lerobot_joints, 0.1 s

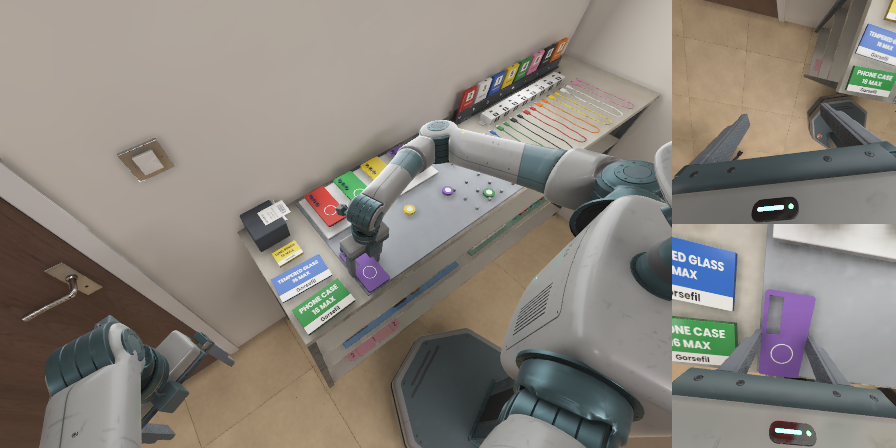R joints 73 17 -84 110 -106 96 -69, 501 1 21, 0 0 -100, -34 -94 0, 77. L joints -29 126 22 101 119 -74 23, 541 482 252, 0 0 -100, 0 -100 0, 128. Torso joints 723. Base. Camera 270 375 866, 38 -43 -82, -81 -59 -6
{"right_j1.pos": 72.7, "right_j2.pos": 17.4, "right_j3.pos": -84.3, "right_j4.pos": 109.8, "right_j5.pos": -105.6, "right_j6.pos": 95.8, "right_j7.pos": -69.3, "right_grip.pos": 60, "left_j1.pos": -29.1, "left_j2.pos": 125.7, "left_j3.pos": 22.3, "left_j4.pos": 100.8, "left_j5.pos": 119.0, "left_j6.pos": -74.1, "left_j7.pos": 22.7, "left_grip.pos": 100, "t1.pos": 722.9, "forward.pos": 0.0, "left.pos": 0.0, "turn_left.pos": 0.0}

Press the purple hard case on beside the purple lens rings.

{"right_j1.pos": 72.9, "right_j2.pos": 17.5, "right_j3.pos": -84.2, "right_j4.pos": 109.8, "right_j5.pos": -105.3, "right_j6.pos": 95.9, "right_j7.pos": -69.4, "right_grip.pos": 52, "left_j1.pos": -29.1, "left_j2.pos": 125.7, "left_j3.pos": 22.3, "left_j4.pos": 100.8, "left_j5.pos": 119.0, "left_j6.pos": -74.1, "left_j7.pos": 22.6, "left_grip.pos": 100, "t1.pos": 722.8, "forward.pos": 0.0, "left.pos": -0.1, "turn_left.pos": 0.0}
